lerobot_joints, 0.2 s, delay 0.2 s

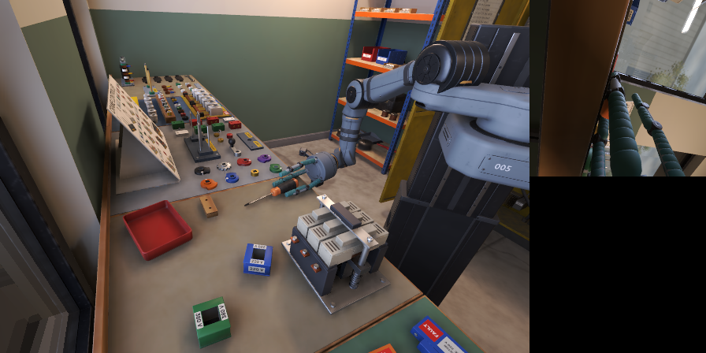R joints 95 46 108 75 37 103 -6, 81 -484 881, 86 -51 -6, 47 73 50, 60. Torso joints 879. Base. Camera 739 -276 1345, -78 -32 -54, -41 91 4
{"j1.pos": 95.3, "j2.pos": 45.8, "j3.pos": 108.4, "j4.pos": 75.3, "j5.pos": 37.5, "j6.pos": 103.3, "j7.pos": -6.0, "grip.pos": 47, "t1.pos": 878.6, "forward.pos": 0.0, "left.pos": 0.0, "turn_left.pos": 0.0}

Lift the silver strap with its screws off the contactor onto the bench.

{"j1.pos": 91.6, "j2.pos": 51.4, "j3.pos": 98.5, "j4.pos": 88.4, "j5.pos": 37.6, "j6.pos": 99.1, "j7.pos": -12.1, "grip.pos": 47, "t1.pos": 878.7, "forward.pos": 0.1, "left.pos": 0.1, "turn_left.pos": 0.0}
